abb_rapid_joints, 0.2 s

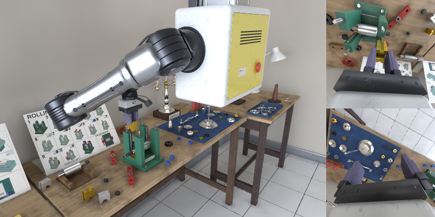R joints -42 121 12 125 96 -71 12, 327 -423 320, -31 -22 -93, -57 82 0, 94. L joints 56 32 -78 120 62 -98 82, 389 91 239, 0 0 -100, 0 100 0, 24. Torso joints 488. Base. Camera -376 711 625, 64 -70 -32, -74 -67 -2
T_ROB_R: MoveAbsJ [-42.2,120.8,11.8,124.9,96.4,-71.0,11.6], vmax, fine, tool0;
T_ROB_R: g_MoveTo 94.0;
T_ROB_L: MoveAbsJ [55.9,32.4,-77.9,119.7,61.7,-97.7,82.2], vmax, fine, tool0;
T_ROB_L: g_MoveTo 23.9;
Set_torso [487.7];
Set_base [0.0,0.0,0.0];

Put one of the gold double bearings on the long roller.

T_ROB_L: MoveAbsJ [54.9,31.9,-78.6,118.6,60.2,-96.7,81.8], vmax, fine, tool0;
T_ROB_L: g_MoveTo 0.3;
Set_base [0.0,0.2,0.0];
